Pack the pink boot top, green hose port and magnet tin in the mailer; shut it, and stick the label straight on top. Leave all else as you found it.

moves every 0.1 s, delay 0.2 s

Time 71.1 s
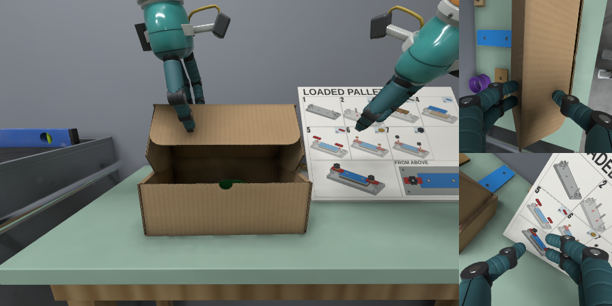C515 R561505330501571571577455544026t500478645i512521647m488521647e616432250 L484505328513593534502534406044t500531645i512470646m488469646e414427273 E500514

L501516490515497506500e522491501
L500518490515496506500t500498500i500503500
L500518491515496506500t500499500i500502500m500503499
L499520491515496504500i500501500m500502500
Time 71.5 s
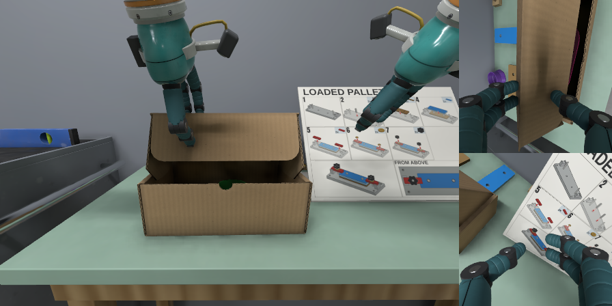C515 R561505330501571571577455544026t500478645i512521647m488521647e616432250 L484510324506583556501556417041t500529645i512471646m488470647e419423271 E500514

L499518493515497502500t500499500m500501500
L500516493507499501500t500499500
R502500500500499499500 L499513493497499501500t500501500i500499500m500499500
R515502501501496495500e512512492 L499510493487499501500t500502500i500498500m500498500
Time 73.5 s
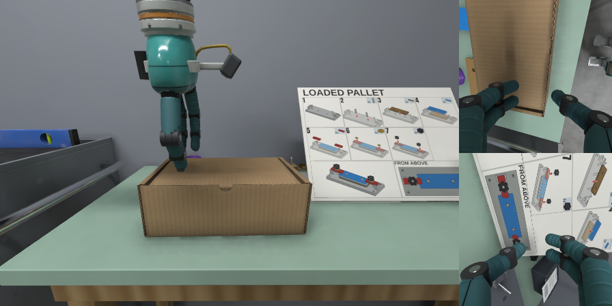C515 R632516334506559581506419558026t500478645i512521647m488521647e636452219 L482515319499597523502523403042t500530646i512470647m488470647e420428275 E500514

L479477547494500500500t500495500i500506500m500505500
L482480540495500500500t500495500i500505500m500505500
L486485532496500500500t500495500i500505500m500505500
L492492518t500495500i500506500m500505500
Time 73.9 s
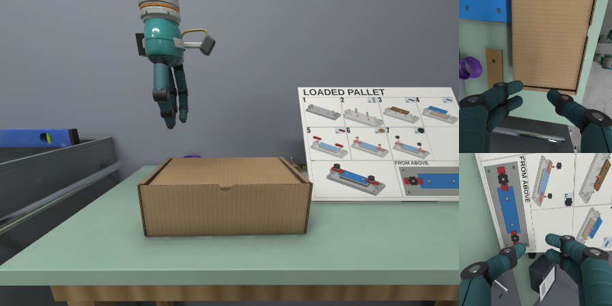C515 R633516334506559581504419558026t500478645i512521647m488521647e636452219 L473504339500599513502513401030t500523646i512476647m488476647e420433279 E500514

R500500500 Lt500495500i500505500m500505500
Lt500495500i500506500m500505500
Lt500495500i500506500m500505500
Lt500495500i500506500m500505500
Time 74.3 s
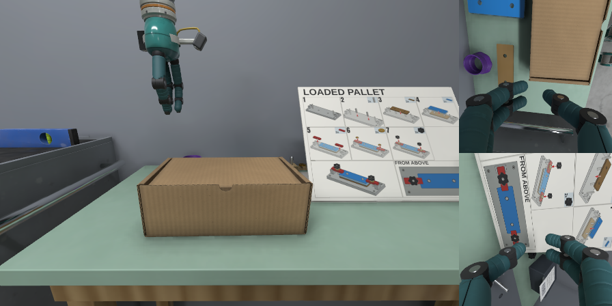C515 R633516334506559581504419558026t500478645i512521647m488521647e636452219 L469500347500600508502508400018t500518646i512483647m488482647e424437281 E500514

L500500501t500496500i500505500m500505500
Lt500499500i500501500m500501500
Lt500495498i500504498m500503499
Lt500499500i500501500m500502500 B500497500
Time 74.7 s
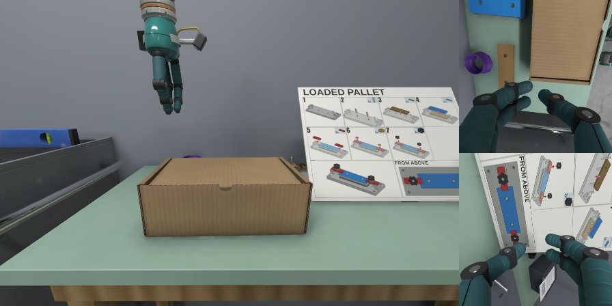C515 R633516334506559581504419558026t500478645i512521647m488521647e636452219 L469500347500600509502509400007t500512646i512489647m488487647e424437281 E500514

B501493500
B502489501
Lm500501500 B503485501
B503480501
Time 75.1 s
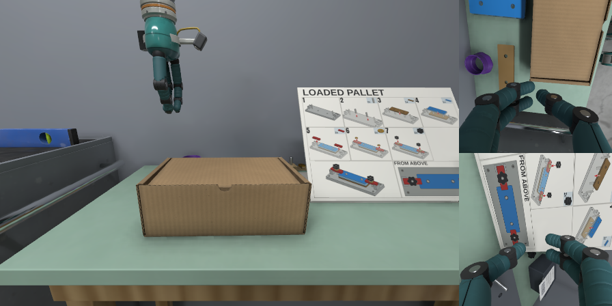C515 R633515334506558581504419558026t500478645i512521647m488521647e636452219 L469500347500600509502509400002t500510645i512491647m488489647e424437281 E500514

B503476501
B504473501
B504470501
B505468501
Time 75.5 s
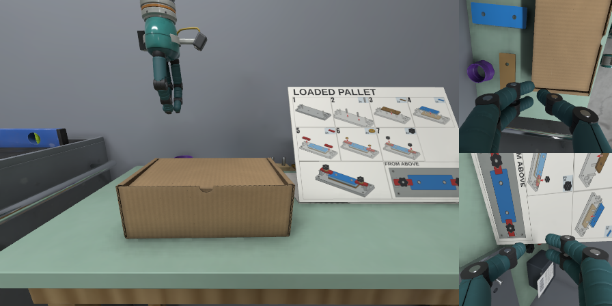C515 R633516334506559581504419558026t500478645i512521647m488521647e637452219 L469500347500600509502509400003t500510646i512490647m488490647e426437281 E500514

B505466501
B506464501
B506463502
B506463502
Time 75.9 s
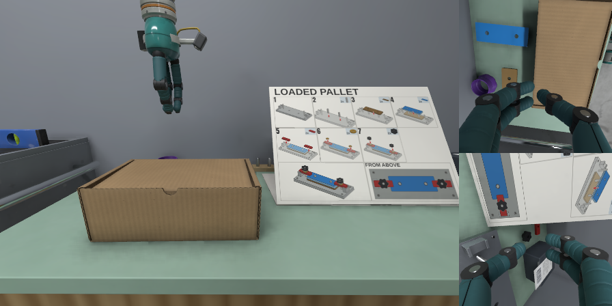C515 R633516334506559581504419558026t500478645i512521647m488521647e636452219 L469500347500600509502509400003t500510646i512490647m488490647e424437281 E500514

B505463501
B505463501
B505464502
B505467502
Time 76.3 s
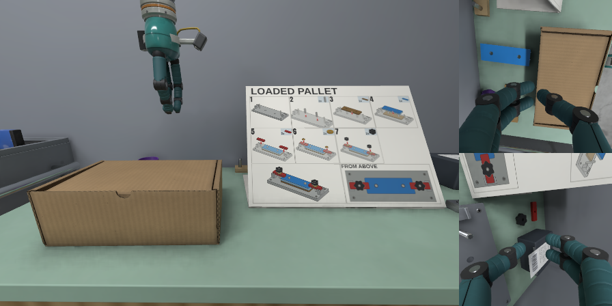C515 R633516334506559581504419559026t500478645i512521647m488521647e636452219 L469500347500600509502509400003t500510646i512490647m488490647e424437281 E500514

B505469501
B504471501
B504474501
B504478501
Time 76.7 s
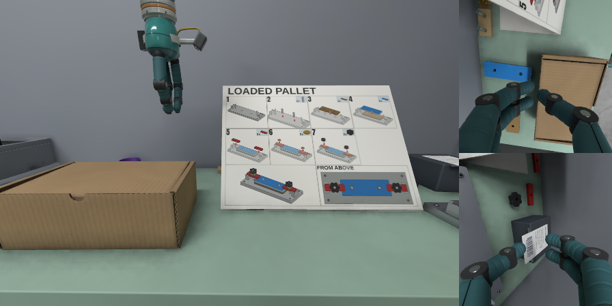C515 R633516334506559581504419558026t500478645i512521647m488521647e635452219 L469500347500600509502509400003t500510646i512490647m488490647e424437281 E500514

B503482500
B502485500
B501489501
B501494501
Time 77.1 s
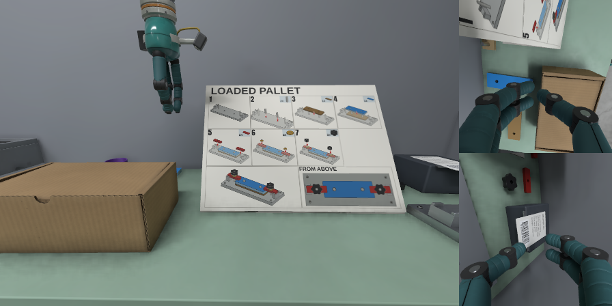C515 R633516334506559581504419558026t500478645i512521647m488521647e635452219 L469500347500600509502509400003t500510646i512490647m488490647e424437281 E500514

hold
hold
hold
hold
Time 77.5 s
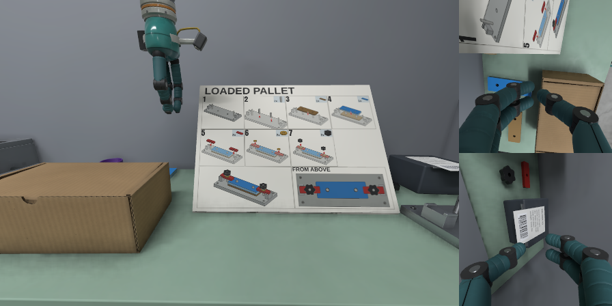C515 R633516334506559581504419558026t500478645i512521647m488521647e635452219 L469500347500600509502509400003t500510646i512490647m488490647e424437281 E500514

hold
hold
hold
R499511504
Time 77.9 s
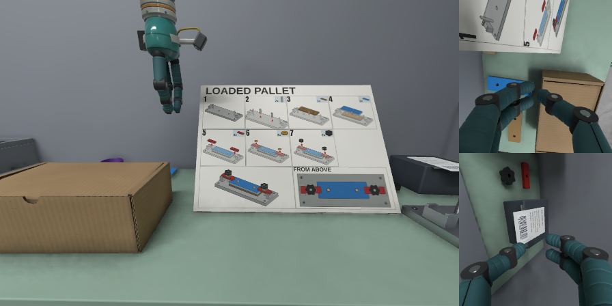C515 R633516334506559581504419558026t500478645i512521647m488521647e636452219 L469500347500600509502509400003t500510646i512490647m488490647e424437281 E500514

R499522507501500500500
R499527509
R498526510e501511518
R499522510501500501500
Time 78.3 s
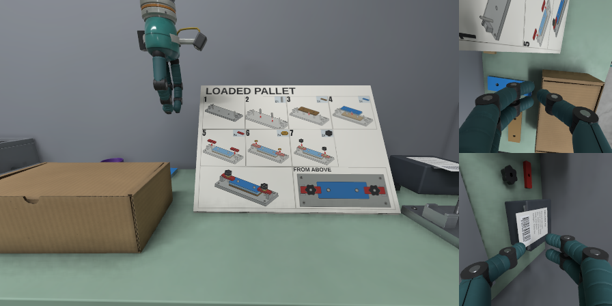C515 R633520336506558581504419558026t500478645i512521647m488521647e635452223 L469500347500600509502509400003t500510646i512490647m488490647e424437281 E500514

R500519510
R500513513
R500509513e499510512 Le500500500
R500505508e500508506
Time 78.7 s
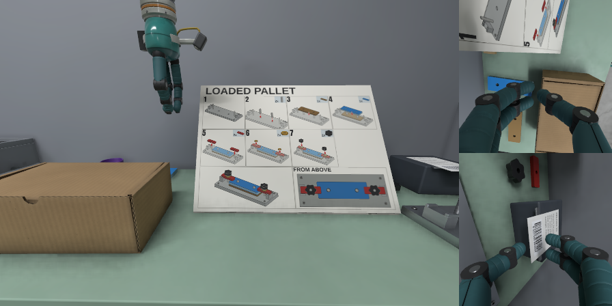C515 R633530340505558582504418557026t500478645i512521647m488521647e635456230 L469500347500600509502509400003t500510646i512490647m488490647e424437281 E500514

R501502501
hold
Rt500504500i500496500m500496500
Rt500505500i500495500m500495500
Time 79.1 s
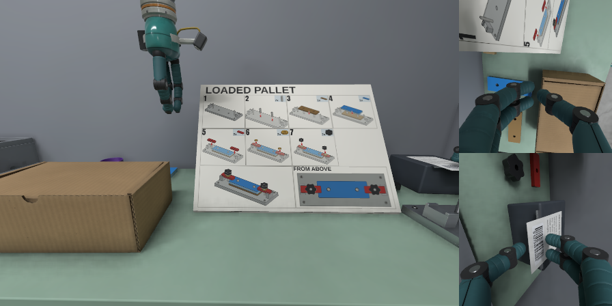C515 R633533344505558582504418557026t500478645i512521647m488521647e635459233 L469500347500600509502509400003t500510646i512490647m488490647e424437282 E500514

Rt500505500
Rt500505500i500495500m500495500
Rt500505500i500495500m500495500
Rt500505500i500495500m500495500
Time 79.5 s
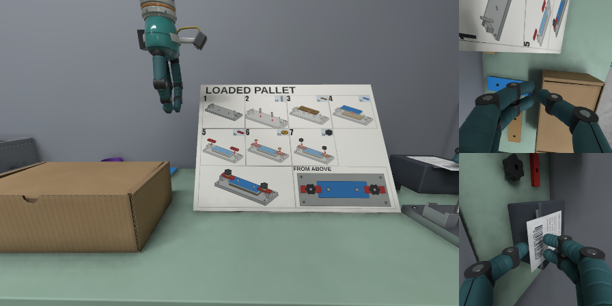C515 R633532344505557582504418557018t500482645i512517647m488517647e635459233 L469499347500600509502509400003t500510646i512490647m488490647e424436281 E500514

Rt500505500i500495500m500495500
Rt500505500i500495500m500495500
Rt500505500i500495500m500495500
Rt500505500i500495500m500495500
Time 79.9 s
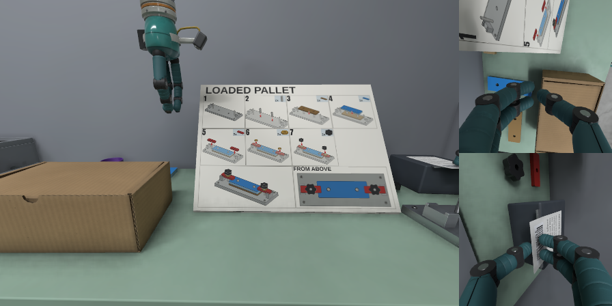C515 R633532344505557582504418557007t500488645i512512647m488512647e635459233 L469499347500600509502509400003t500510646i512490647m488490647e424436281 E500514

Rt500501500i500497500m500499500
Rt500503498i500498498m500497498
Rt500506496i500496497m500495497
Rt500509496i500494497m500493497
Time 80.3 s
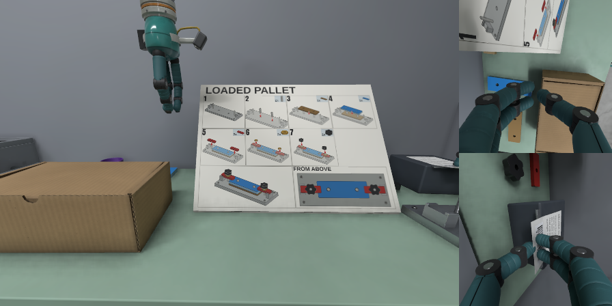C515 R633532344505557582504418557000t500491646i512508647m488509647e635459233 L469499347500600509502509400003t500510646i512490647m488490647e424436282 E500514

hold
Rt500507497
hold
hold
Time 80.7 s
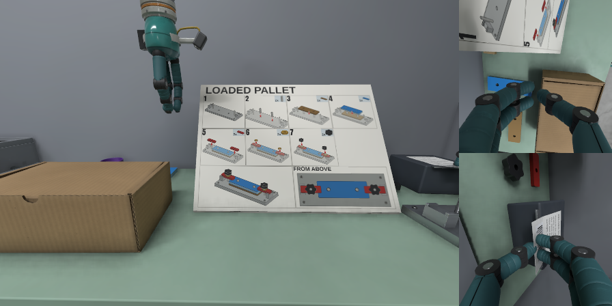C515 R633532344505557582504418557000t500493645i512508646m488508646e635459233 L469499347500600509502509400003t500510646i512490647m488490647e424436281 E500514

R500492500
R500483500
R499478498499500500500
R499477495
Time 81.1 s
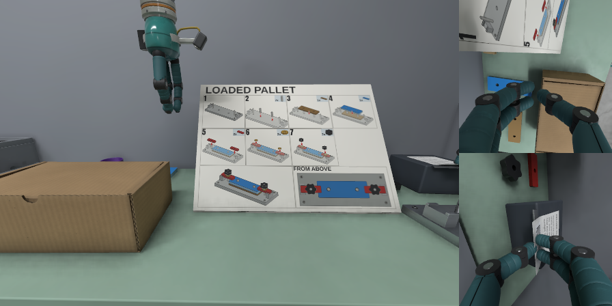C515 R633530344505557582504418557000t500493645i512508646m488508646e635458233 L469500347500600509502509400003t500510646i512490647m488490647e424436281 E500514

R498472491497499500500
R495470487495497500500
R492466484494497500500 L491500496
R488465481494496500500 L478500490
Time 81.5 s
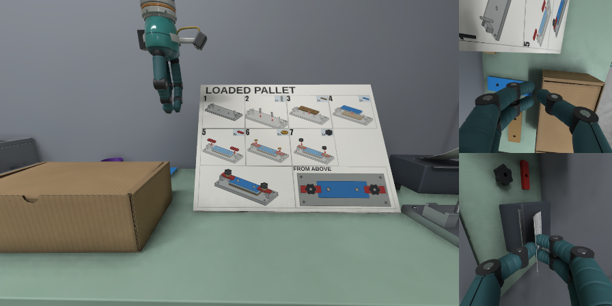C515 R632519341505560580504420560000t500494645i512507646m488507646e634452228 L469499347500600509502509400003t500510646i512490647m488490647e424436281 E500514

R477466481493496500500 L468500485
R465469481493497500500 L463501483
R454477484493499500500 L461501486e467495482
R445485486493500500500 L459501488e470496482
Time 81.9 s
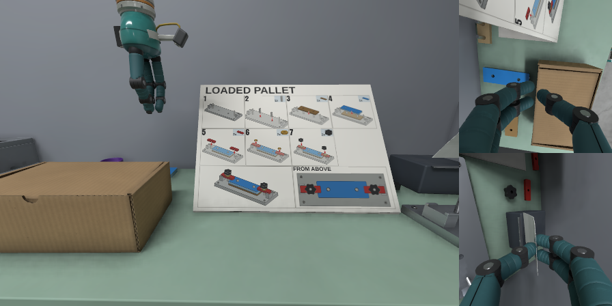C515 R625504333501567574501426567000t500494645i512507646m488507646e635451218 L458500343500600509502509400003t500510646i512490647m488490647e415435278 E500514

R440491488494500500500 L457500492
R438492489495500500500 L451501496500501500500
R439494491496500500500 L449501499
R437495493 L448500501
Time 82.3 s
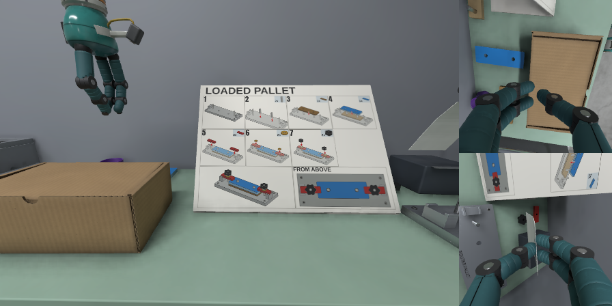C515 R600498326501574568501432574000t500494645i512507646m488507646e635448220 L440500338500600509502509400003t500510646i512490647m488490647e401434270 E500514

R437497495499500500500 L449500502e482505487
R437499496 L449500502500501501500e484505488
R436500498500499500500 L454500501e487505490
R435501499501499500500 L462502500e490505493
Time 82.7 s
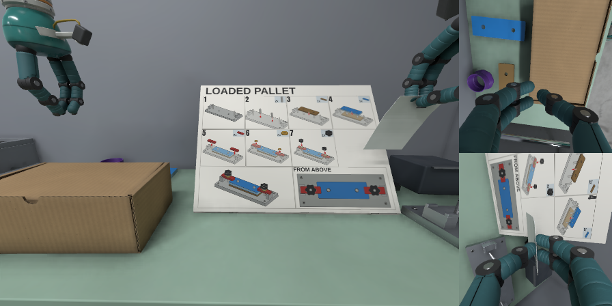C515 R572496324501575566501434575000t500494645i512507646m488507646e629443235 L417500339500600509501509400003t500510646i512490647m488490647e390437264 E500514

R435498500502500500500 L477498501
R437502499502500500500 L491502500
R436500500503500500500e446489544 L499499501500500500500
R435501499504500500500e441491540
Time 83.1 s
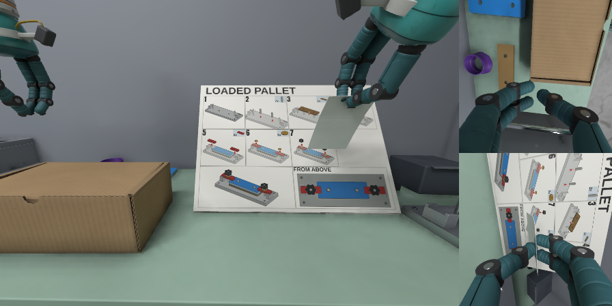C515 R544496323501574567500433574000t500494645i512507646m488507646e614437257 L403500339500600509500509400003t500510646i512490647m488490647e386439260 E500514

R436502499505500500500e439494534
R437504499506500501500e437497528
R439505499508499500500
R440505500510499500500
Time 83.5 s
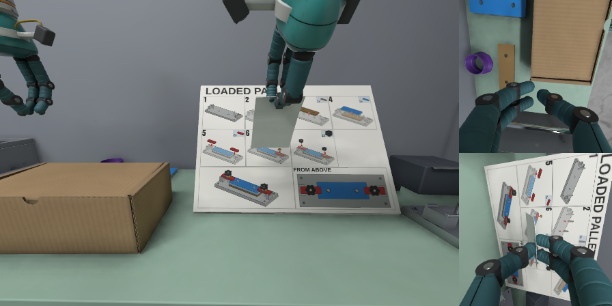C515 R515497323501570572500428570000t500494645i512507646m488507646e589433274 L403500339500600509500509400003t500510646i512490647m488490647e386439260 E500514

R441506500511500500500
R440506499511500500500
R439507499512499500500i500494498e431509499
R440507499512499501500e433509492
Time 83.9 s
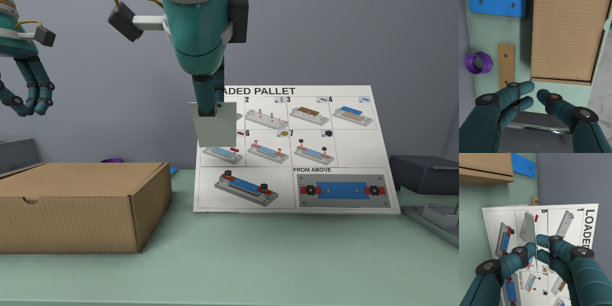C515 R489499323501559581500419559000t500494645i512507646m488507646e560435282 L403501339500600509500509400003t500510646i512490647m488490647e386439260 E500514

R441507499512500501500e435514487
R439507500512500500500e436521483
R441507500512499500500
R440508500512499500500
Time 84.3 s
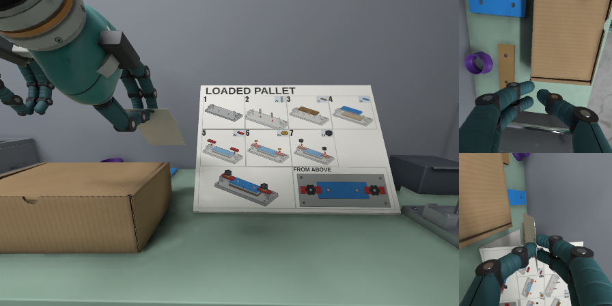C515 R462502323501543590501410543000t500494645i512507646m488507646e530440279 L403500339500600509500509400003t500510646i512490647m488490647e386439260 E500514

R447507500511499500500
R458505500508499500500
R474503500505499500500
R490501501
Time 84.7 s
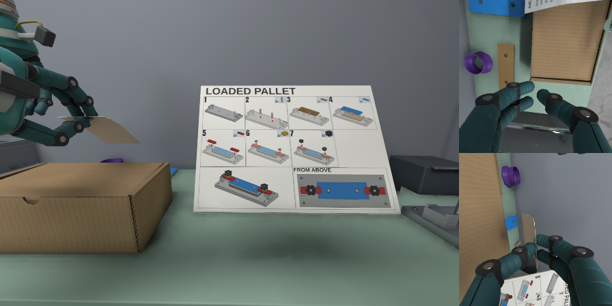C515 R438504323501528596500404528000t500494645i512507646m488507646e506453269 L403501339500600509500509400003t500510646i512490647m488490647e386439260 E500514

hold
R501500501
hold
R500506497
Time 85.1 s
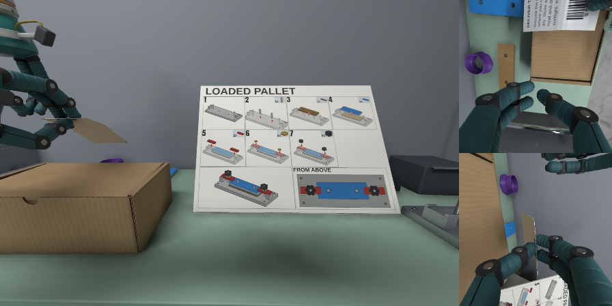C515 R433505323501525597500403525000t500494645i512507646m488507646e499457265 L403501339500600509500509400003t500510646i512490647m488490647e386439260 E500514

R501516493
R501522490499500500500
R501522491497500500500
R500520492496500500500 L508504499499500500500
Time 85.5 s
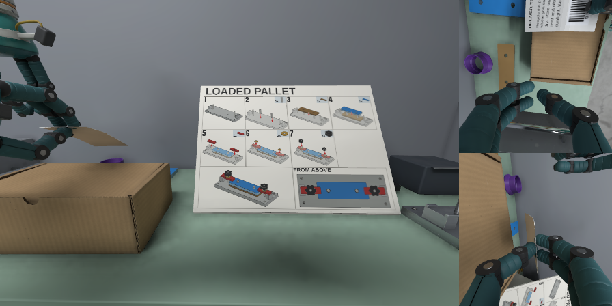C515 R433509321500525597500403525000t500494645i512507646m488507646e499459265 L403501339500600509500509400003t500510646i512490647m488490647e386439260 E500514

R500517493494500500500 L521511497498500500500
R500513493492500500500 L530517495497501500500
R500510493491500500500 L534518495497500500500
R500510493490500500500 L535519495497500500500
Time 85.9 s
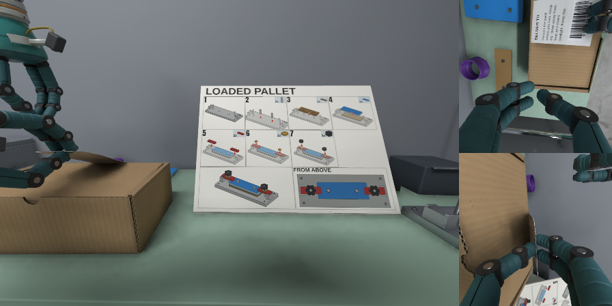C515 R433518318500532595500405532000t500494645i512507646m488507646e498463264 L409504338500600507500507400003t500510646i512490647m488490647e387440262 E500514

R500510494490500500500 L536519495497500500500
R500508496493500500500 L533518495497500500500
R500503498496500500500 L529516496497500500500e513501511
L519510497e510498507
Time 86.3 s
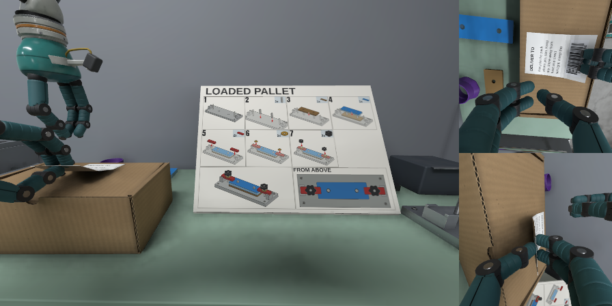C515 R433522315500545589500411545000t500494645i512507646m488507646e500463266 L425512335500600502500502400003t500510646i512490647m488490647e391441267 E500514

L508504498e503499502
hold
hold
R500500500
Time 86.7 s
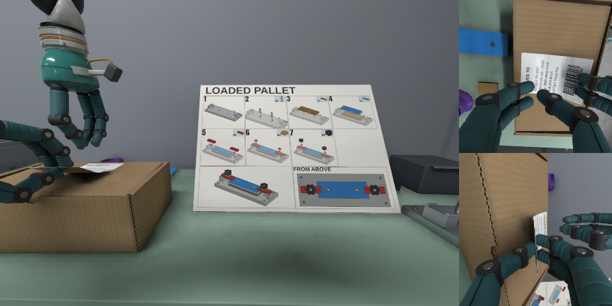C515 R433522314500547588500412547000t500494645i512507646m488507646e500463267 L431516334500600500500500400003t500510646i512490647m488490647e395440270 E500514

hold
Rt500505498i500493497m500494497
R500501500
hold
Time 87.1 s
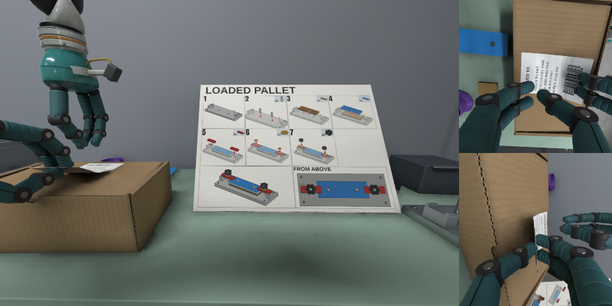C515 R433522314500547588500412547000t500494645i512507646m488507646e500463267 L431515334500600500500500400003t500510646i512490647m488490647e395441270 E500514

hold
L501502501
L504510502
L507519503
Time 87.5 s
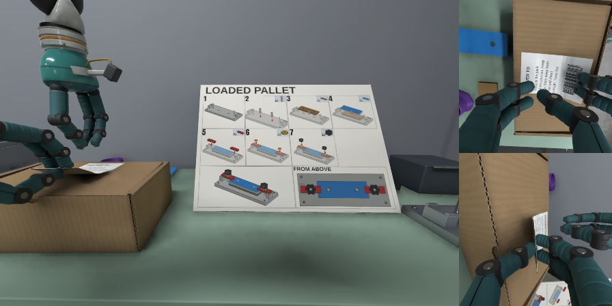C515 R433523314500547588500412547000t500493645i512507646m488507646e500463267 L431516334500600500500500400003t500510646i512490647m488490647e395441270 E500514

L507522503500501500500
L506519503
L504514502
L502511501
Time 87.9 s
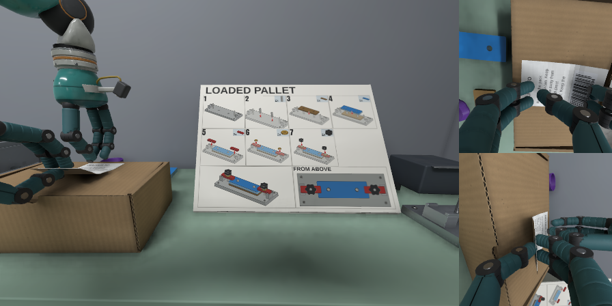C515 R433523314500547588500412547000t500493645i512507646m488507646e500463267 L434523335500600500499500400003t500510646i512490647m488490647e397444273 E500514

L500510500
L500512499
R500501500 L500512499
Li500498501m500499501
